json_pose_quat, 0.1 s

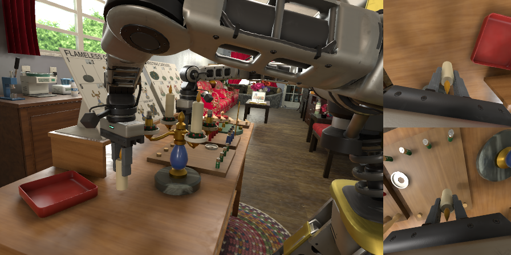R 491 -205 125, 0 0 -100, -1 100 0, 27. L 510 153 104, -1 0 -100, 95 -33 0, 27. Base. Camera 186 566 340, 34 -91 -24, -93 -36 7
{"right": {"position": [0.491, -0.205, 0.125], "rotation": [0.001, 0.003, -1.000, 0.001], "gripper": 0.027}, "left": {"position": [0.510, 0.153, 0.104], "rotation": [0.000, 0.815, 0.580, -0.003], "gripper": 0.027}, "base": [0.000, 0.000, 0.000]}

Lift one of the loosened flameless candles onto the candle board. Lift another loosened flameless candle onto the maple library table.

{"right": {"position": [0.494, -0.208, 0.092], "rotation": [0.001, -0.001, -1.000, 0.000], "gripper": 0.000}, "left": {"position": [0.511, 0.156, 0.070], "rotation": [0.000, 0.818, 0.575, -0.003], "gripper": 0.000}}
